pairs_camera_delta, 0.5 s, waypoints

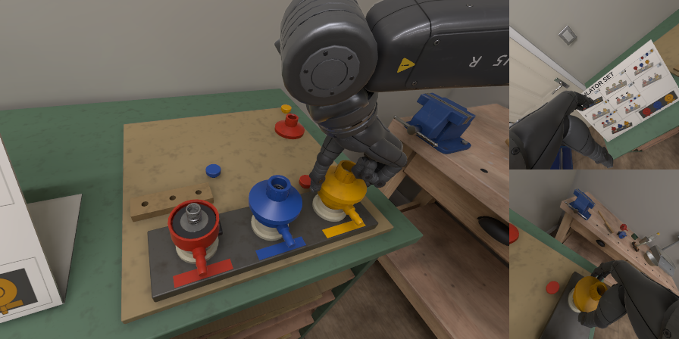R 133 17 365, -9 72 68, 95 -14 27, 69, tips 17 5 125, 25 89 125, 7 90 125, -9 41 57, -21 41 52. L -449 5 -48, -9 73 68, 36 66 -66, 96, tips 15 12 123, 21 -106 124, 4 -106 125, -13 -107 122, -28 -104 102. Base. Head -22 30. Camera 345, 9 -73 -68

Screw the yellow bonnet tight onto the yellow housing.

R: position x=-1 y=+1 z=-1 rotation rx=+2.3 ry=-19.8 rz=-18.4 grip=+16 thumb thumb_x=-2 thumb_y=-10 thumb_z=+0 index index_x=-1 index_y=+8 index_z=+0 middle middle_x=-1 middle_y=+8 middle_z=+0 ring ring_x=+0 ring_y=-2 ring_z=+3 little little_x=+1 little_y=-2 little_z=+3 | L: position x=+1 y=+0 z=-1 rotation rx=+0.1 ry=+0.0 rz=+0.1 | base forward=+0 left=+0 turn_left=+0.0 | head pan=+0.1 tilt=+0.0
